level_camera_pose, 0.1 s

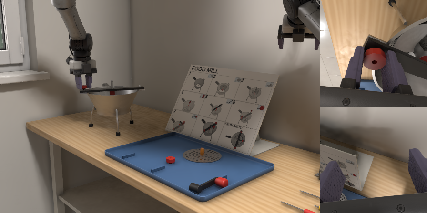R 441 70 1188, 28 70 66, 92 0 -38, 94. L -309 255 1476, 1 100 1, 84 -1 54, 29. Base. Camera 447, 0 23 97, 100 0 0
R610517547528570566592500462094 L423564619501600501584499554029 B500500500

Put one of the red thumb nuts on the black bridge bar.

R610518547 L422564619501600501590499543000
